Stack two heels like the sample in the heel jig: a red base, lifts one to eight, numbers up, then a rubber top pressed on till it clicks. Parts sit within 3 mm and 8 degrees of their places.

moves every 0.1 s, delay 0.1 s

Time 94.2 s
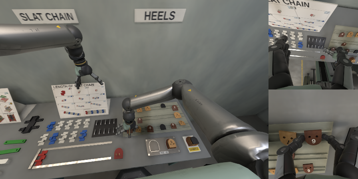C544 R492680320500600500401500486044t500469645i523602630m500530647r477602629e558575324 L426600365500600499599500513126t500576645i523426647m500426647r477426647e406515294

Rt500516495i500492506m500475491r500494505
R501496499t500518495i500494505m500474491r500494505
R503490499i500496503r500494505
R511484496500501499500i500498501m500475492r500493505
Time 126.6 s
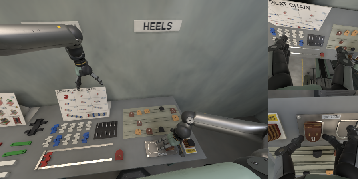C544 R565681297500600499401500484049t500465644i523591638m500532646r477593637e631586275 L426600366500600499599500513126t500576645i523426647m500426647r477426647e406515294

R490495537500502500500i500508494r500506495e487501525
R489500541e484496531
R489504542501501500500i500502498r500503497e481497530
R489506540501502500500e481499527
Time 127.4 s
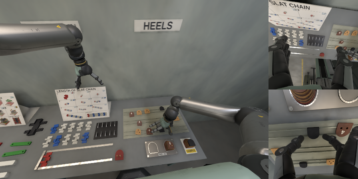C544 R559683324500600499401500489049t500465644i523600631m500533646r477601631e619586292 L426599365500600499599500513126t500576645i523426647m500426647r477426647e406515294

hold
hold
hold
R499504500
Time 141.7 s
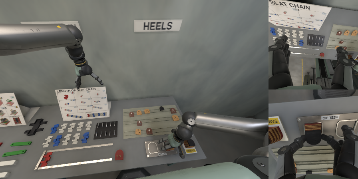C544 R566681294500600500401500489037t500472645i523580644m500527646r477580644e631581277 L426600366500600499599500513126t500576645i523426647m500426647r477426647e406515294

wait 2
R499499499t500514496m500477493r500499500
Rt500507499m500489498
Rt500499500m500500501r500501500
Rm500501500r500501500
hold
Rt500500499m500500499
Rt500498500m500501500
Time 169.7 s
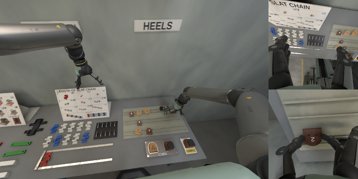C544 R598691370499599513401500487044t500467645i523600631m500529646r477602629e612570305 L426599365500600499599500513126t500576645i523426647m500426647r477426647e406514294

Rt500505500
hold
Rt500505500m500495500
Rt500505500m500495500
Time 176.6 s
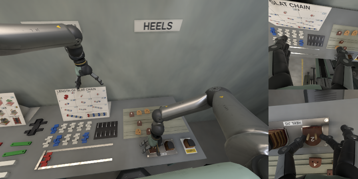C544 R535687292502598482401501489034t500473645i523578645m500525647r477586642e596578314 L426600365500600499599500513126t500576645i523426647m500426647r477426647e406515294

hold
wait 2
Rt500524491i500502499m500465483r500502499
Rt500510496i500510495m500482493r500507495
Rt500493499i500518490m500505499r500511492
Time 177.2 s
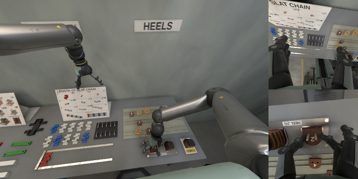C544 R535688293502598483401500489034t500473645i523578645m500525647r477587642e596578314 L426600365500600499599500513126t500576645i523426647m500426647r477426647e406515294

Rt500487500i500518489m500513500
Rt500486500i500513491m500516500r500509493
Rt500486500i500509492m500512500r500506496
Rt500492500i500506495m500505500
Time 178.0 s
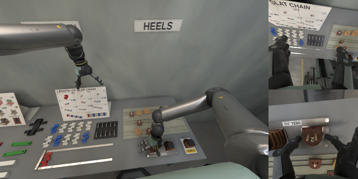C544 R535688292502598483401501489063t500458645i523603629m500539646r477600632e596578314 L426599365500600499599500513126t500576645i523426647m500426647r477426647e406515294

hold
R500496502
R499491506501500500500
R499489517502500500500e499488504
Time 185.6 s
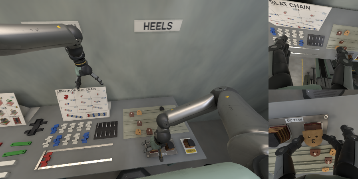C544 R536681292498600502401498489047t500467644i523578645m500531646r477578645e600576313 L426600365500600499599500513126t500576645i523426647m500426647r477426647e406515294

R500500499
hold
hold
R500504499
R500508499
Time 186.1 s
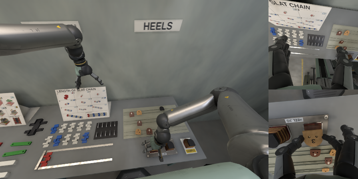C544 R536682292498600502401498489047t500467644i523578645m500531646r477578645e600576313 L426600365500600499599500513126t500576645i523426647m500426647r477426647e406515294

R500513499e496504501
R500515499e496506500
R499512500
R500507499
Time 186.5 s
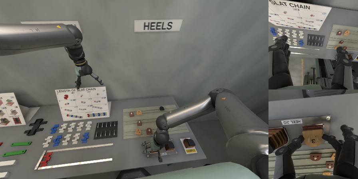C544 R536688292499600501401499489047t500467644i523578645m500531646r477578645e599578312 L426600365500600499599500513126t500576645i523426647m500426647r477426647e406515294

R500503499
R500501498
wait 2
Rt500509498m500487497
Rt500501500m500499500
Rt500499500m500501500
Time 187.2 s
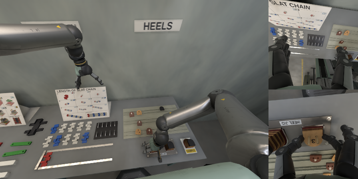C544 R536689292498600502401499489047t500466644i523578645m500531646r477578645e599580312 L426600365500600499599500513126t500576645i523426647m500426647r477426647e406515294

hold
Rt500499500m500501500
Rt500499500i500502499m500501500r500502499
Rt500496500m500504500
Rt500495500m500504500
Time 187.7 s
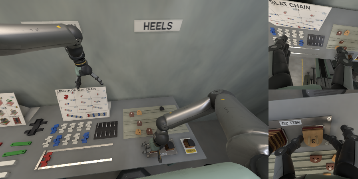C544 R536689292498600502401499489052t500464645i523578644m500534646r477579645e599580312 L426600365500600499599500513126t500576645i523426647m500426647r477426647e406515294

Rm500503500
Rt500498500i500510495r500510495
R500497501i500513493r500514492
R499492505i500517490r500514492
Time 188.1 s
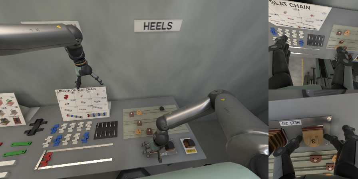C544 R536689292498600502401498489059t500460645i523584642m500537646r477584642e599580312 L426599365500600499599500513126t500576645i523426647m500426647r477426647e406515294

R498488515i500514490r500513491
R496486528500501499500i500510492r500510492
R495488539i500506495
R494491545499501499500r500504497
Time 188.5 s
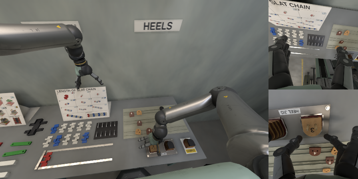C544 R535684301499600501401499490059t500460644i523600631m500537646r477599632e599576313 L426599365500600499599500513126t500576645i523426647m500426647r477426647e406515294

R495495544499501499500r500504496e490488508
R495497542500501499500e489491508
R496500533500501500500r500502498e490495506
R497503520500501500500
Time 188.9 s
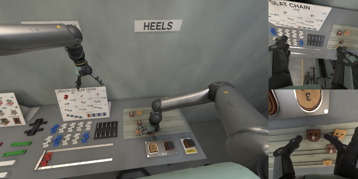C544 R533683320500600500400500492059t500460644i523602629m500537646r477602629e596571316 L426600365500600499599500513126t500576645i523426647m500426647r477426647e406515294

R499503509
hold
R500500499
hold
hold
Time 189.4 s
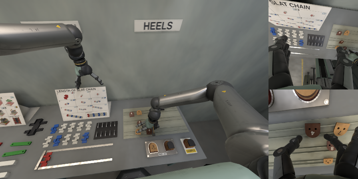C544 R533684324500600500400500492059t500460644i523602629m500537646r477603629e594571317 L426599365500600499599500513126t500576645i523426647m500426647r477426647e406514294

R501504499500499500500
R501510499500498500500
R501515498500497500500
R501517498
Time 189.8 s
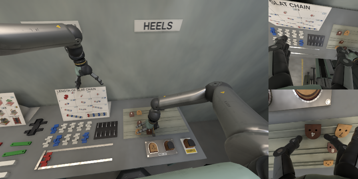C544 R533687324500600500400500490059t500460644i523602629m500537646r477603629e594572317 L426599365500600499599500513126t500576645i523426647m500426647r477426647e406514294

R500514499
R500509499
R500504500
hold
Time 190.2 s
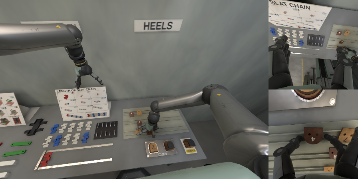C544 R533693323500600500401500489059t500460644i523602630m500537646r477603629e592576317 L426599365500600499599500513126t500576645i523426647m500426647r477426647e406514294

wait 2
Rt500503500m500497500
Rt500505500m500495500
hold
Rt500505500m500495500
Rt500504500m500496500
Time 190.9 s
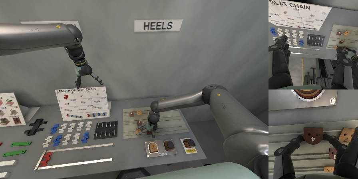C544 R533693324500600500401500489052t500464645i523602630m500533646r477603629e592576316 L426599365500600499599500513126t500576645i523426647m500426647r477426647e406514294

Rt500505500m500495500
Rt500503500r500499501
Rt500509499i500496504m500486497r500495504
Rt500514497i500494505m500477493r500494505
Rt500516496i500494505m500475492r500494505
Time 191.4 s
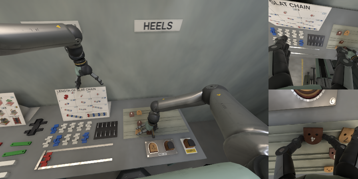C544 R533693324500600500401500489046t500467645i523601631m500530646r477600631e592576317 L426599365500600499599500513126t500576645i523426647m500426647r477426647e406514294

R500495498500499500500t500518495i500494505m500475492r500494505
R500487496500498500500i500494505r500494505
R501479487500497500500t500517496i500493505r500493505
R503473473500497500500r500493504
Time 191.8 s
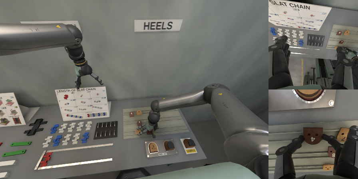C544 R533689322500600500401500487045t500467645i523594637m500530646r477594637e593575316 L426599365500600499599500513126t500576645i523426647m500426647r477426647e406514294

R504473460500497500500r500493504e510487498
R504477453500496500500i500496502r500493504
R504485457500496499500i500496502r500493504
R503493468500497499500i500496503r500493504
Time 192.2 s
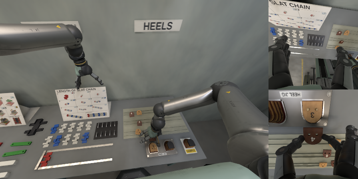C544 R534679306500600500402500481045t500467645i523587641m500530646r477585642e598570315 L426599365500600499599500513126t500576645i523426647m500426647r477426647e406515294

R501498481i500495503
R500500492i500497502r500497501
Ri500501499
Ri500501499r500498500
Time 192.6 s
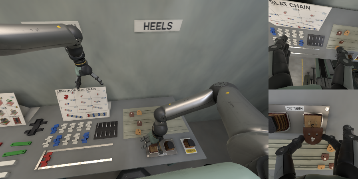C544 R535678299500600500402501480045t500467645i523583644m500530646r477579645e598571315 L426600365500600499599500513126t500576645i523426647m500426647r477426647e406515294

hold
R501500496i500498501
R502501491
R502501488i500497501
R502502487
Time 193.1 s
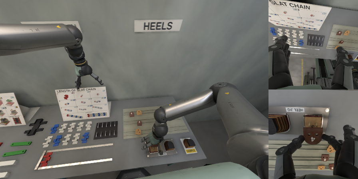C544 R535679297501600500402501479045t500467645i523583643m500530646r477577645e598572315 L426600365500600499599500513126t500576645i523426647m500426647r477426647e406515294

R501502490499501500500
R500502494i500497501
R500503498500500500500
R500503499
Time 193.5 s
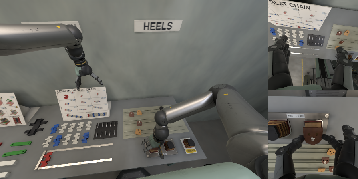C544 R536680294501600499402500480045t500467645i523580644m500530646r477577645e598574315 L426600365500600499599500513126t500576645i523426647m500426647r477426647e406515294

R500503499
R500503499
R500503499
hold
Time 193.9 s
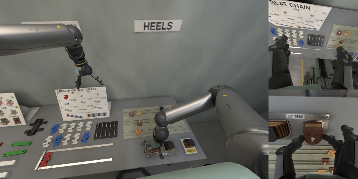C544 R536681294501600499402500480045t500467645i523578645m500530646r477577645e598575314 L426600365500600499599500513126t500576645i523426647m500426647r477426647e406515294

hold
hold
R500506499
R500513498e497506500
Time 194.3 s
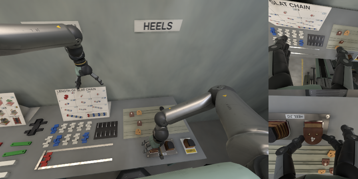C544 R536682294500600500402500480045t500467645i523578645m500530646r477577645e598575314 L426600365500600499599500513126t500576645i523426647m500426647r477426647e406515294

R500514498
R499511499
R500506499
hold
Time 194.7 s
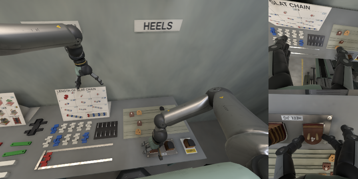C544 R536688293501600499402501480045t500467645i523578645m500530646r477577645e597578314 L426599365500600499599500513126t500576645i523426647m500426647r477426647e406515294

hold
Rt500509498m500487497
Rt500500499m500499500
Rt500499500m500501500
hold
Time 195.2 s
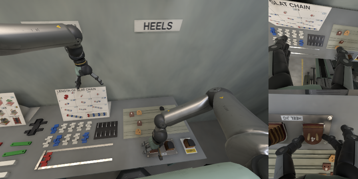C544 R536688294501600500402500480046t500467645i523578645m500531646r477577645e597578314 L426599365500600499599500513126t500576645i523426647m500426647r477426647e406515294

Rt500499500
Rt500499500i500502499m500501500r500502499
Rt500496500i500503499m500504500r500503499
Rt500496500m500505500
Ri500502499m500503500
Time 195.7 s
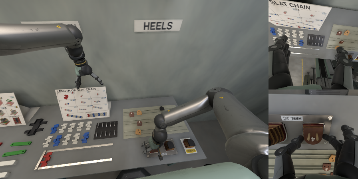C544 R536688294501600500402500480051t500464644i523579644m500533646r477579644e597578314 L426599365500600499599500513126t500576645i523426647m500426647r477426647e406515294

Rt500499500i500511494r500511494
R499497501i500514492r500516490
R498492506i500513491r500516490
R495489517500501500500i500510492r500513491
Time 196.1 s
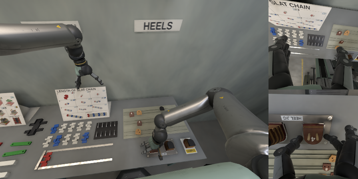C544 R536687294501600500402500480056t500462644i523589639m500536646r477588639e597578314 L426599365500600499599500513126t500576645i523426647m500426647r477426647e406515294

R491488531500502500500i500508493
R488490540i500507494r500504496
R485494546500501500500r500502498e485488510
R485497548501501500500e483490510
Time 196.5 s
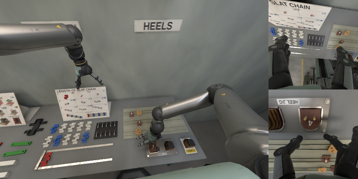C544 R533683306500600499402500482056t500462644i523600631m500536646r477601630e595574316 L426599365500600499599500513126t500576645i523426647m500426647r477426647e406515294

R485498548501502500500i500501499r500504496e483493509
R485498546r500504496
R485498547500501501500i500501500
R485498548501501501500r500503498
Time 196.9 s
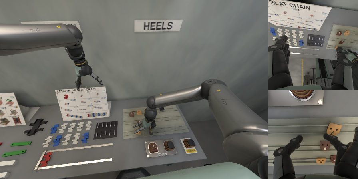C544 R526683327501600500401501484056t500462644i523602629m500536646r477600632e588570320 L426599365500600499599500513126t500576645i523426647m500426647r477426647e406515294

R486499547501502500500
R486499547r500503497e469499508
R486499548500501500500r500501499e464499508
R486499546501501500500e463501506
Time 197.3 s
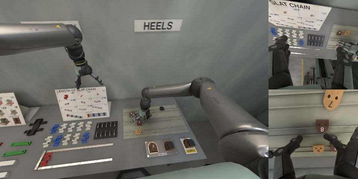C544 R520682348500600499401500486056t500462644i523603629m500536646r477602630e577570323 L426599365500600499599500513126t500576645i523426647m500426647r477426647e406514294

R486500542501501500500
R490501533501501500500
R494503521501501501500
R497504510501501501500
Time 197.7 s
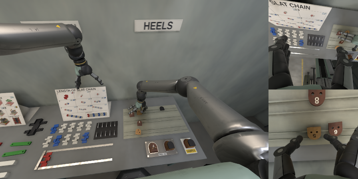C544 R515683367500600499401500488056t500462644i523603629m500536646r477602629e562571325 L426599365500600499599500513126t500576645i523426647m500426647r477426647e407514293

hold
hold
hold
hold
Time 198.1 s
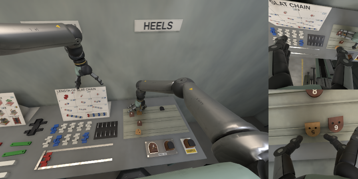C544 R514684370499600500401499488056t500462644i523603629m500536646r477602629e559572325 L426599365500600499599500513126t500576645i523426647m500426647r477426647e406514293

R501504498
R501510498500500499500
R501515497
R500516497
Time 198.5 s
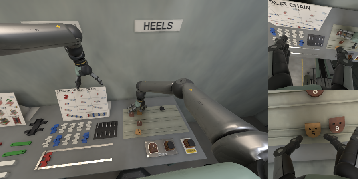C544 R514686369500600500401500489056t500462644i523603629m500536646r477602629e558574324 L426599365500600499599500513126t500576645i523426647m500426647r477426647e406514293

R501513498
R501509498
hold
R500500499
